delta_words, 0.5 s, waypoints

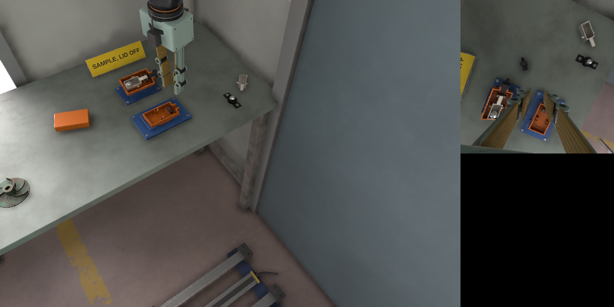R -135 765 818, 0 100 -1, 79 0 -61, 38. Camera 835, 5 81 59, 100 -6 0

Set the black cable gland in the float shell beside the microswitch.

R right 8 down 13 away 96 ccw 22
